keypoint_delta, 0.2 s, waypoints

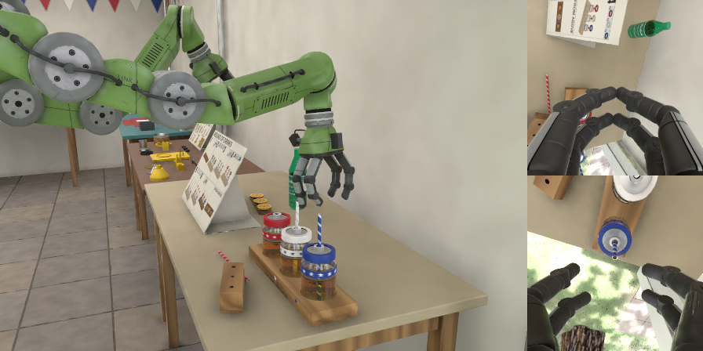R 125 288 912, 9 99 -12, 77 1 64, 71, tips 18 -49 147, 18 38 140, -18 41 143, -18 -38 140. L -97 127 1280, 44 85 29, 72 -52 46, 0, tips 18 7 146, 18 -6 146, -18 -9 146, -18 4 146. Base. Camera 543, 0 25 97, 100 1 0

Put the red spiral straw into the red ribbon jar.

R500500498514500511487500489t500509495i500489491m500489488r500511490 L500499498501500500501501500t500498499i500503498m500503499r500497498 B502513500
